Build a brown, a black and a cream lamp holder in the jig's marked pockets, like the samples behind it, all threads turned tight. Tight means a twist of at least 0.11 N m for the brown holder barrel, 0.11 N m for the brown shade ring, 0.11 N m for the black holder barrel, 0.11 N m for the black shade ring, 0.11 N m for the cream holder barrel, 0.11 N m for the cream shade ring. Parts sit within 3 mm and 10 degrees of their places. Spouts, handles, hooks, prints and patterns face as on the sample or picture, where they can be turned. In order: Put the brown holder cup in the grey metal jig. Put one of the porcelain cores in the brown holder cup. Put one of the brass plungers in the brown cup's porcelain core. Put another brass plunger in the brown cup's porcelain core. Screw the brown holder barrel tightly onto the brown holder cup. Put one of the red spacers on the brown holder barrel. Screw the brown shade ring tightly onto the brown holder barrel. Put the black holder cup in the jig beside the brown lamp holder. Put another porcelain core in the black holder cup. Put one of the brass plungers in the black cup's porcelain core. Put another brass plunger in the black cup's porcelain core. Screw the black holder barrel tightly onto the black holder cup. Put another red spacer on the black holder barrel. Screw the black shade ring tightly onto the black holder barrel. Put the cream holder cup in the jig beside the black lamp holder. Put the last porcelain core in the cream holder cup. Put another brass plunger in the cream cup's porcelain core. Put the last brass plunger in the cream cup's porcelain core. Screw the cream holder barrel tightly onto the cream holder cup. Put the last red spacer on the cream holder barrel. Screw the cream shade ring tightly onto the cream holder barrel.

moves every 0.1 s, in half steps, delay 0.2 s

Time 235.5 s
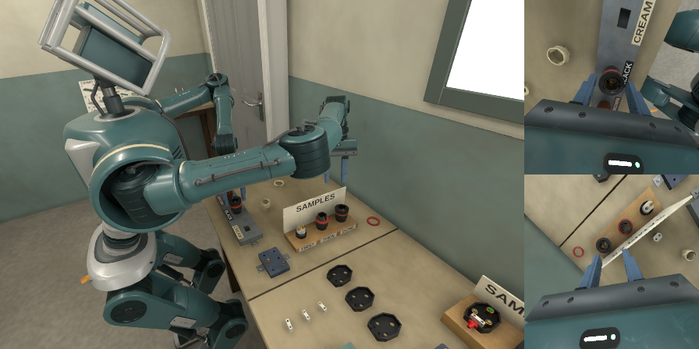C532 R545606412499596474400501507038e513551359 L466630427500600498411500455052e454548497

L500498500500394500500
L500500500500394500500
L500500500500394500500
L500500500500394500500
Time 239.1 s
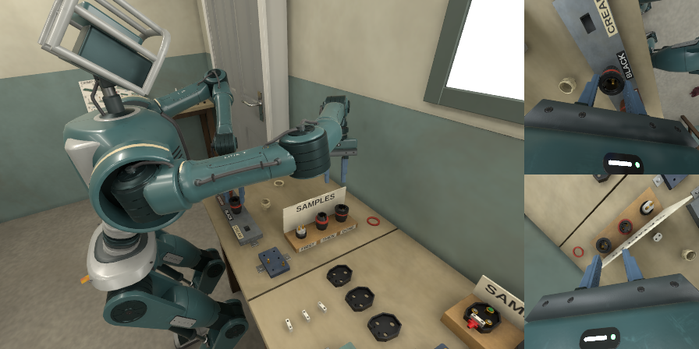C532 R545606412499596474400501507038e513551359 L466630427500600498404501527042e453545495

L500500500501604498500
L500500500501606498500e500498500
L500500500500608500500
L500500500500606500500
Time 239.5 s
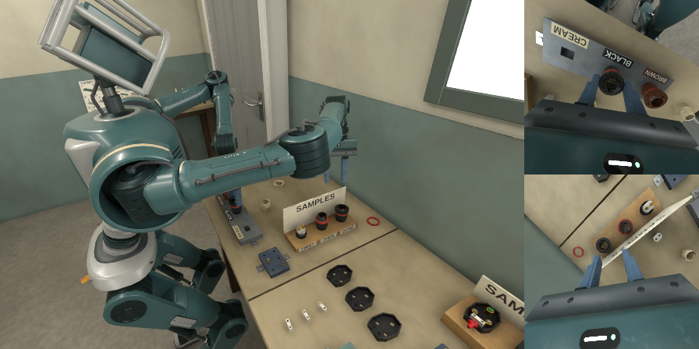C532 R545606412499596474400501507038e513551359 L466630427501600498449502586042e454546496

L500500500500606500500e500500500
L500500500500606500500
L500500500500606500500
L500500500500606500500
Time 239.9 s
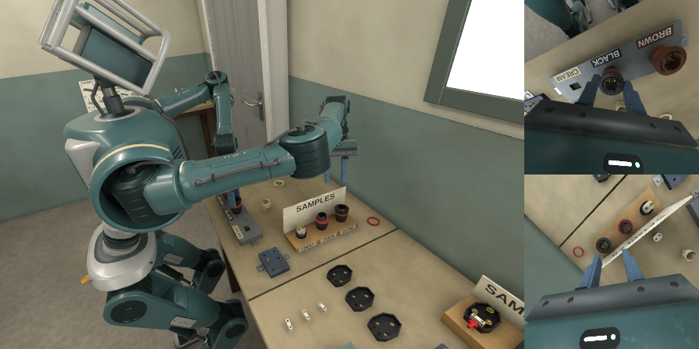C532 R545606412499596474400501507038e513551359 L466630427500600498528501596042e454546496

L500500500500606500500e500498500
L500500500498606499500
L500500500498608499500
L501500498500608500500e502500497
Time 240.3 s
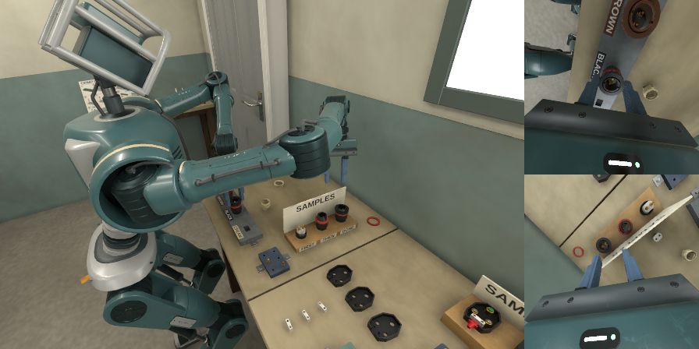C532 R545606412499596474400501507038e513551359 L466631427500600499589501546042e454547496

L501500498500606500500
L501500498500606500500
L500500500498606499500e499502502
L500500500498606499500
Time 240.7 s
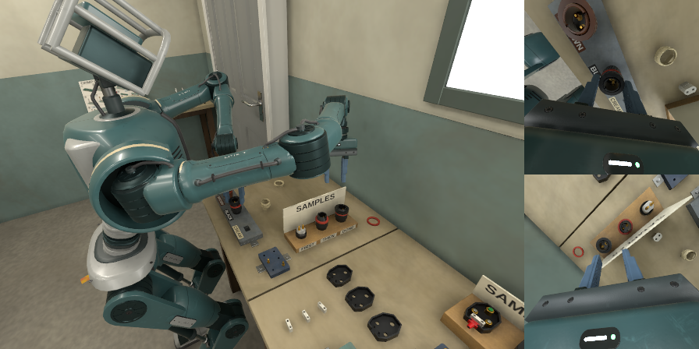C532 R545606412499596474400501507038e513551359 L466631427500600499594500466042e454547496

L500500500498606499500
L501500498500606500500e501498498
L501500498500606500500
L501500498498606499500
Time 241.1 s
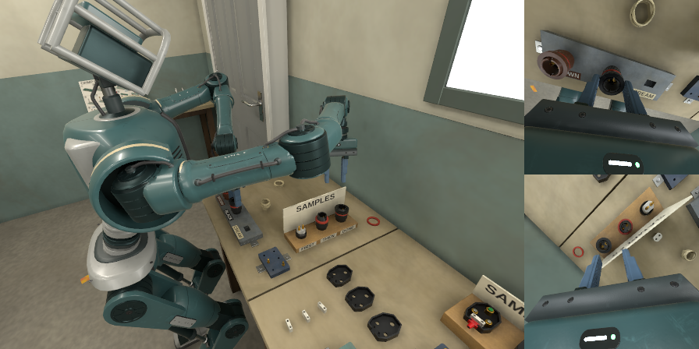C532 R545606412499596474400501507038e513551359 L466631427500600499541499409042e454548497

L500500500498606499500
L500500500500608500500e500498500
L500500500500606500500
L500500500500608500500
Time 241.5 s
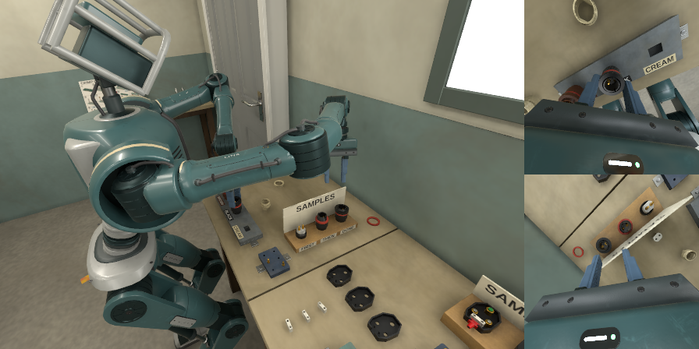C532 R545606412499596474400501507038e513551359 L466631427500600499462499407042e454548497

L500500500500600500500e500498500
L500500500500560500500
L500500500500520500500
hold
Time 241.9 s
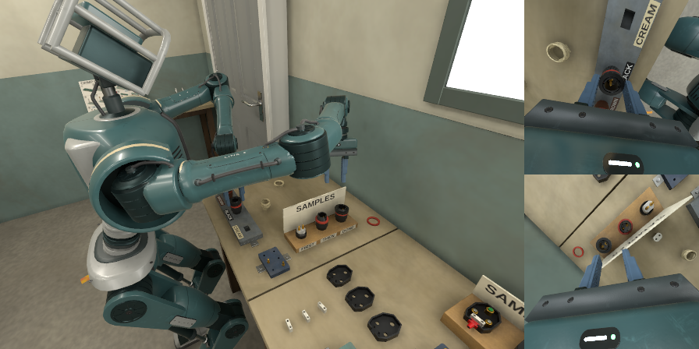C532 R545606412499596474400501507038e513551359 L466631427500600499409500458042e454548497

hold
L500500500500500500510
hold
hold
hold
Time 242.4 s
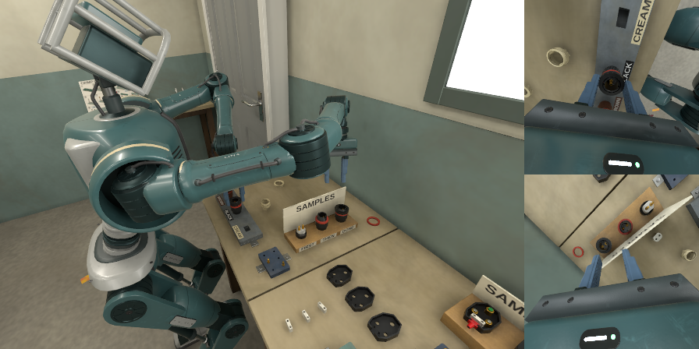C532 R545606412499596474400501507038e513551359 L466631427500600499408500462044e454548497

L500500500500492500500
L500500500500454500500
L500500500500416500500
L500500500500398500500
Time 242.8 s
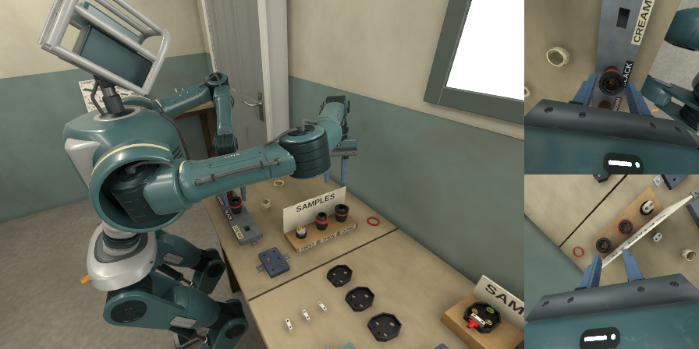C532 R545606412499596474400501507038e513551359 L466631427500600498409500459052e454548497

L500500500500394500500e500494496
L500500500500392500500
L500500500500394500500
L498500499500394500500
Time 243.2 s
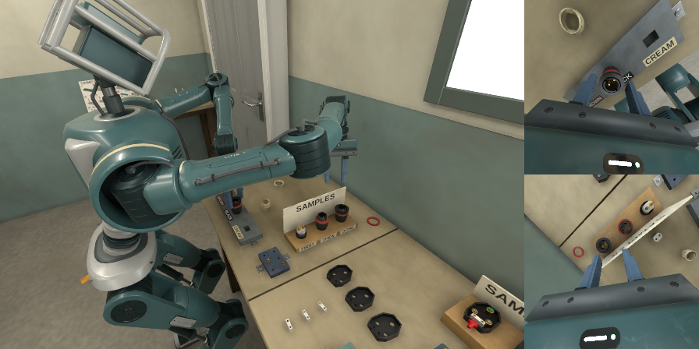C532 R545606412499596474400501507038e513551359 L466631427501600499458499409052e454548496

L500500500500394500500
L500500500500394500500
L500500500500394500500e500496500
L500500500500394500500
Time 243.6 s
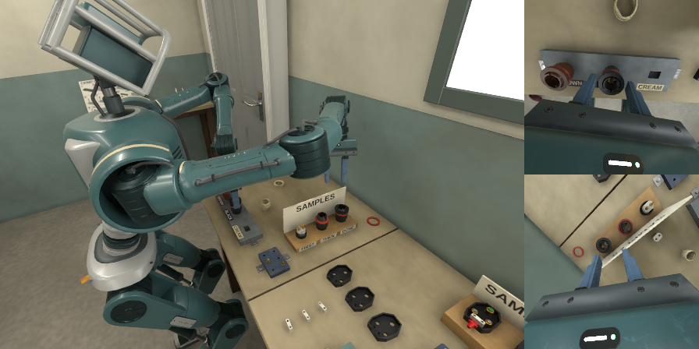C532 R545606412499596474400501507038e513551359 L466631427500600499537499407052e454548496

L500500500500392500500
L500500500498392499500
L500500500498394499500e498494499
L500500500500394500500
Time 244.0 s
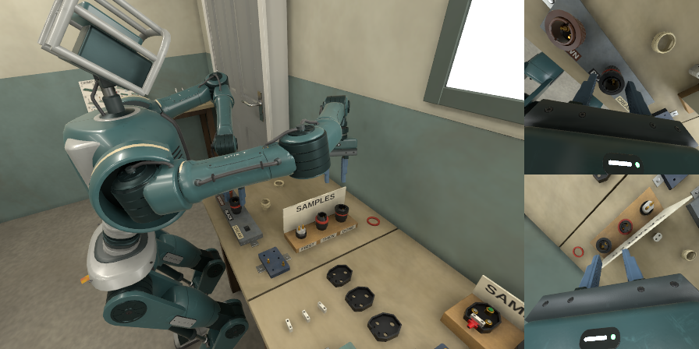C532 R545606412499596474400501507038e513551359 L466631427500600499593500464052e454548496

L500500500500394500500
L500500500500394500500
L500500500499394502500
L500500500500394500500e500496500
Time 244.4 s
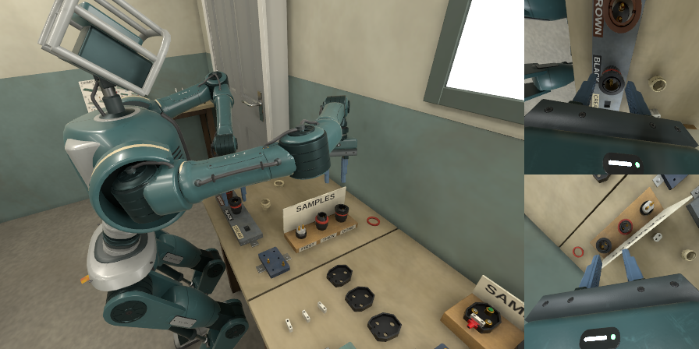C532 R545606412499596474400501507038e513551359 L466631427501600499591500542052e454547496

L500500500500394500500
L500500500500394500500
L500500500500394500500
L500500500500394500500e500494496
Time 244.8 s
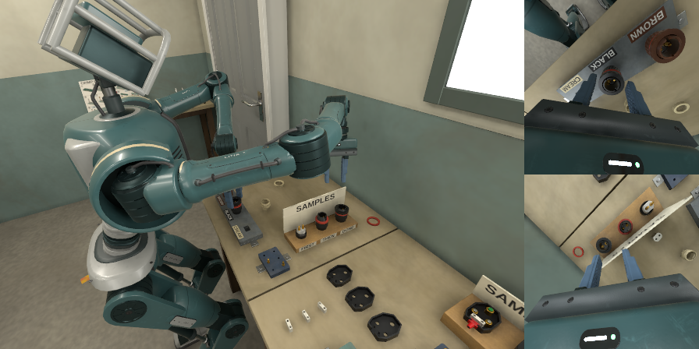C532 R545606412499596474400501507038e513551359 L466631427500600498532501595052e454547496

L500500500500394500500
L500500500500394500500
L500500500500394500500
L500500500500394500500
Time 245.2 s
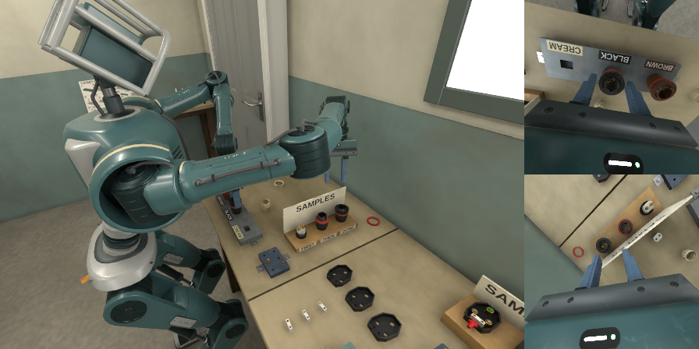C532 R545606412499596474400501507038e513551359 L466631427501600498453502588052e454546496

L500500500500402500500e500494500
L500500500500438500500
hold
hold
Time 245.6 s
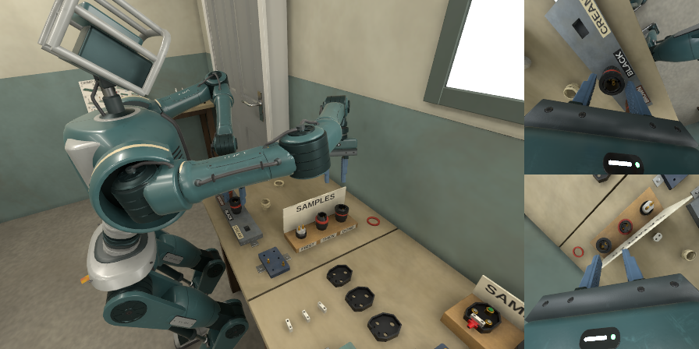C532 R545606412499596474400501507038e513551359 L466631427501600498404501529052e454546496

L500500500500500500486
hold
hold
hold
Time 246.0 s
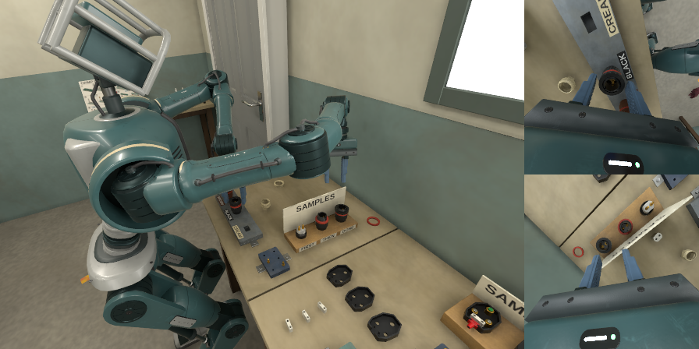C532 R545606412499596474400501507038e513551359 L466631427501600499402501520049e454546496

L500500500500508500500
L500500500500546500500
L500500500500586500500
L500500500500602500500e500500500
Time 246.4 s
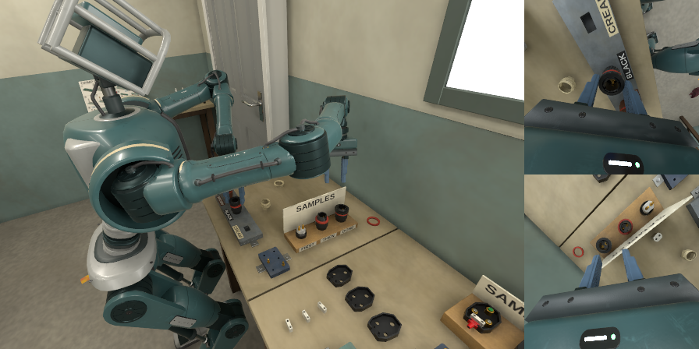C532 R545606412499596474400501507038e513551359 L466631427501600499402501522043e454546496

L500500500500606500500
L500500500500606500500
L500500500500606500500
L500500500500606500500e500498496
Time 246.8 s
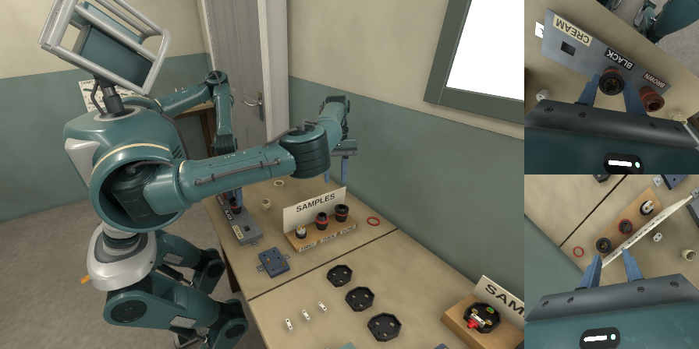C532 R545606412499596474400501507038e513551359 L466631427501600498441502581043e454546496

L500500500500608500500
L500500500500606500500
L500500500500606500500
L500500500500606500500e500498500
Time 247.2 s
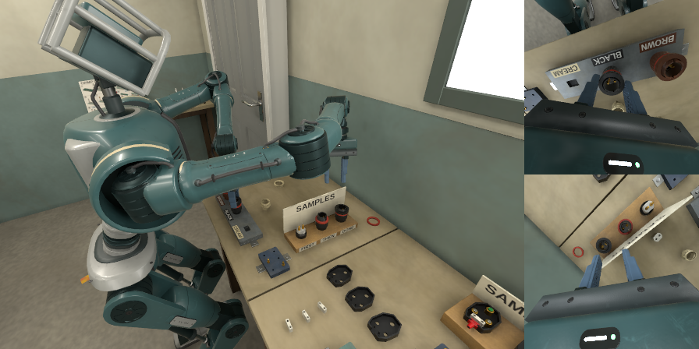C532 R545607412499596474400501507038e513551359 L466631427500600498518502598043e454547496

L500500500498608499500
L500500500498608499500
L500500500501606498500e501498498
L501500498501606498500
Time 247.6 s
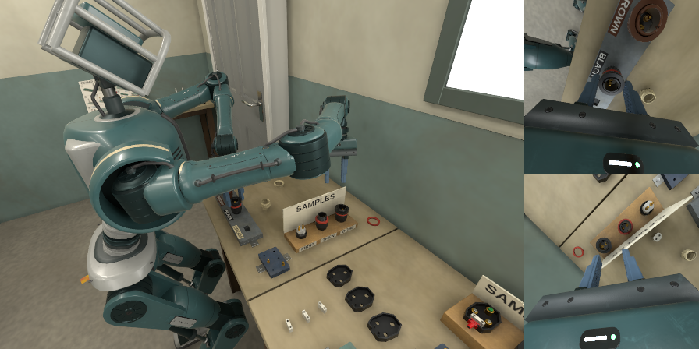C532 R545606412499596474400501507038e513551359 L466631427500600498584501554043e454547496

L501500498500606500500
L501500498500606500500e501498498
L500500500498606499500
L500500500498608499500
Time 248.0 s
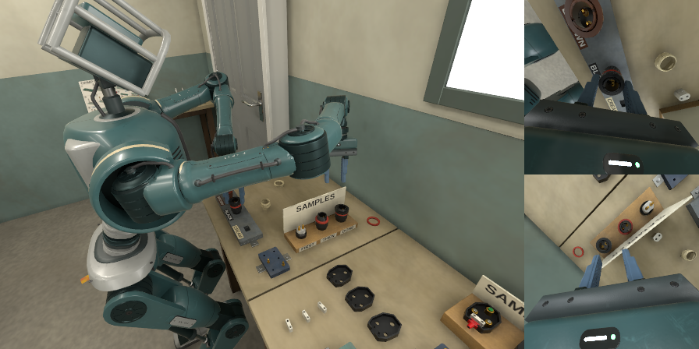C532 R545606412499596474400501507038e513551359 L465631427500600499597500476043e454548496

L501500498500606500500
L501500498500606500500e501498498
L501500498500606500500
L501500498498608499500
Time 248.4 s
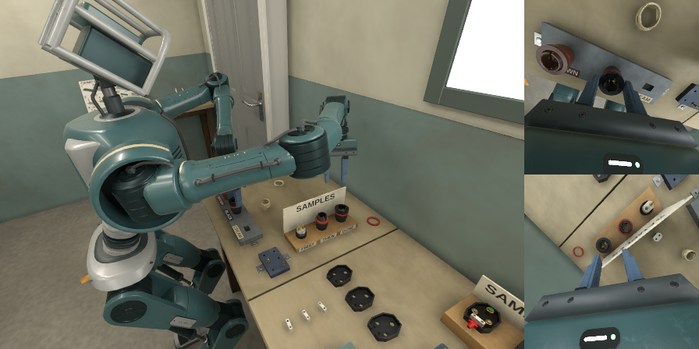C532 R545606412499596474400501507038e513551359 L465631427500600499550499413043e454548496

L501500498498608499500
L500500500500606500500e499496502
L500500500500606500500
L500500500500606500500
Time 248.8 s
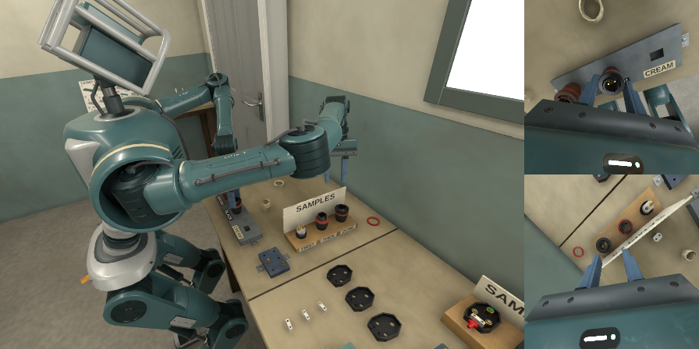C532 R545606412499596474400501507038e513551359 L466631427501600499471499404043e454548496

L500500500500598500500
L500500500500560500500
L500500500500520500500
L500500500500504500500
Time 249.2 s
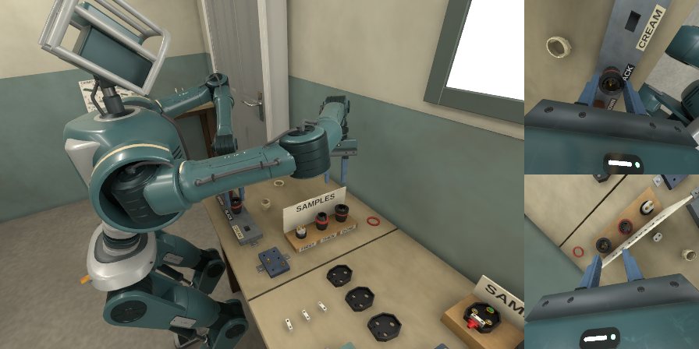C532 R545606412499596474400501507038e513551359 L466631427501600498412500453043e454548497

hold
L500500500500500500510
L500500500500500500509
hold
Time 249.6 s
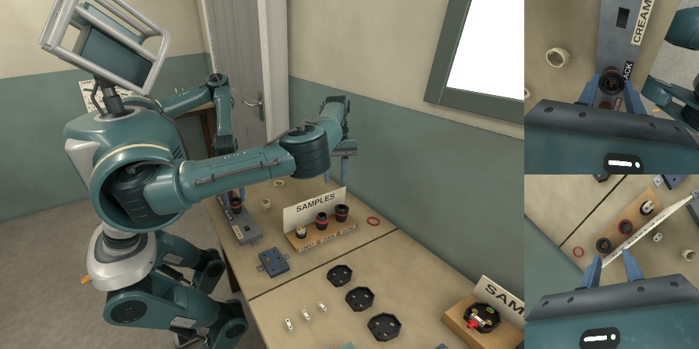C532 R545606412499596474400501507038e513551359 L466631427501600498408500462043e454549497

hold
L500500500500492500500
L500500500500454500500e500494496
L500500500500414500500
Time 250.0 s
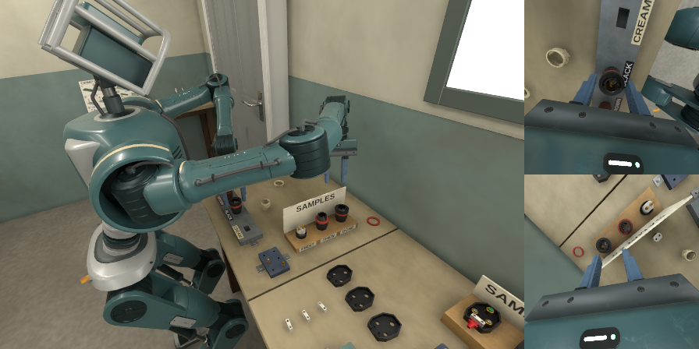C532 R545606412499596474400501507038e513551359 L466631427501600498408500462052e454549497

L500500500500398500500
L500500500499396502500
L500500500499394502500
L500500500500394500500e500494500
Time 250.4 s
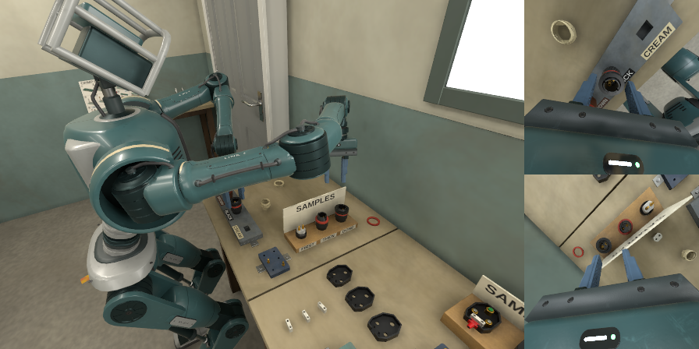C532 R545606412499596474400501507038e513551359 L466631427501600499441499420052e454548496

L500500500500392500500
L500500500500392500500
L500500500500394500500
L500500500500394500500
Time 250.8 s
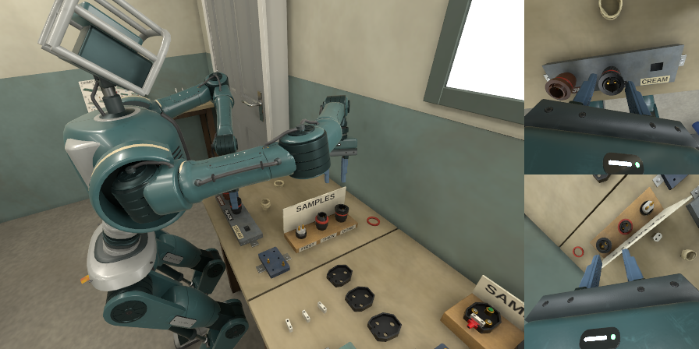C532 R545606412499596474400501507038e513551359 L466631427500600498517498402052e454548496

L500500500500394500500e500496500
L500500500500394500500
L500500500498394499500
L500500500498394499500
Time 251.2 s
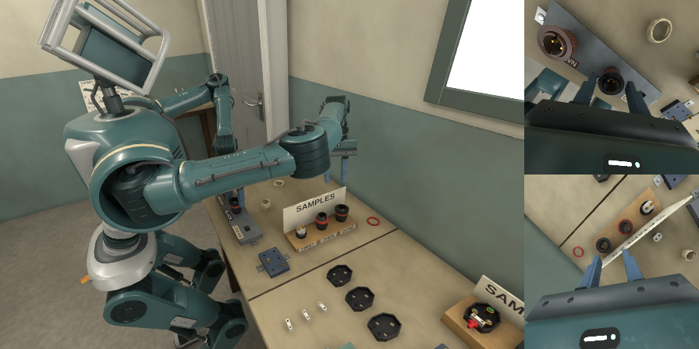C532 R545606412499596474400501507038e513551359 L466631427500600499583499445052e454548496

L500500500500394500500e500496500
L500500500499394502500
L500500500499394502500
L500500500500394500500
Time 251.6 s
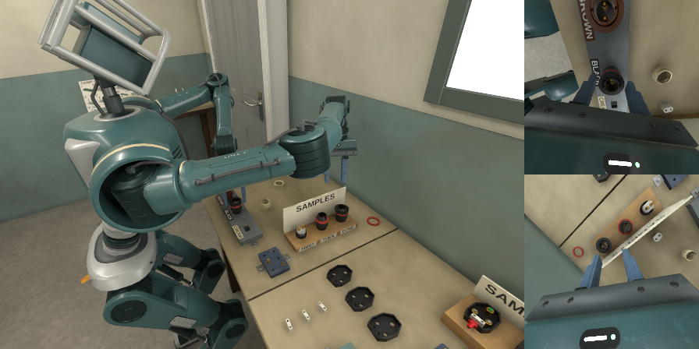C532 R545606412499596474400501507038e513551359 L466631427501600498597499523052e454548497

L500500500500394500500e501496494
L498500499500394500500
L500500500500394500500
L500500500500394500500
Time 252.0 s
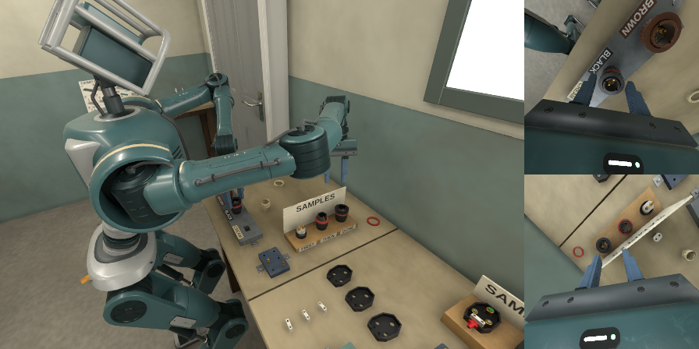C532 R545606412499596474400501507038e513551359 L466631427501600498551501586052e454548497

L500500500500394500500e500494500
L500500500500394500500
L500500500500394500500
L500500500499394502500
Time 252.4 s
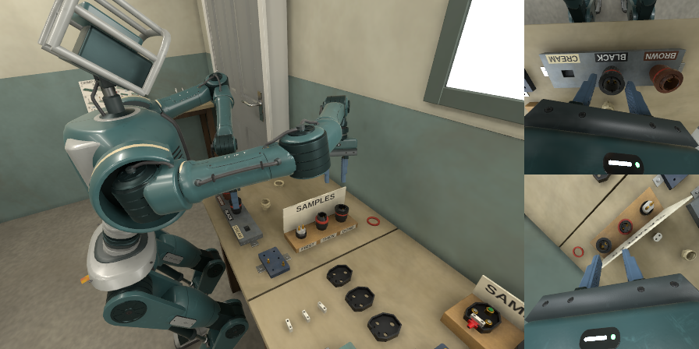C532 R545606412499596474400501507038e513551359 L466631427501600499472502596052e454547496

L500500500499392502500
L500500500500400500500
L500500500500440500500e500492496
L500500500500480500500
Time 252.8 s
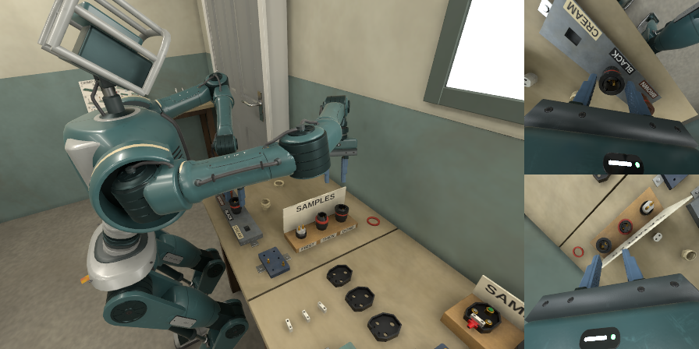C532 R545606412499596474400501507038e513551359 L466631427500600498411501546052e454548496

hold
L500500500500500500486
hold
hold
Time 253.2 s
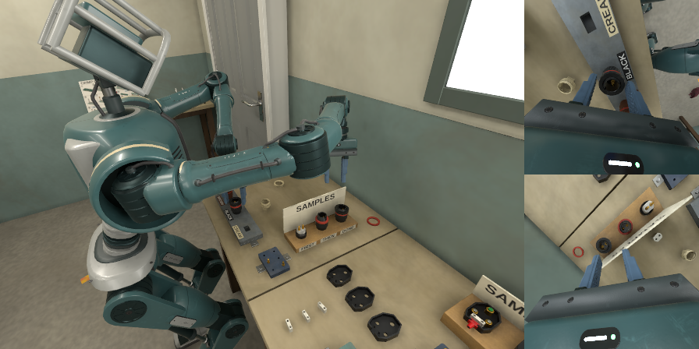C532 R545606412499596474400501507038e513551359 L466631427501600499402501520052e454547496

hold
L500500500500508500500
L500500500500546500500
L500500500500584500500
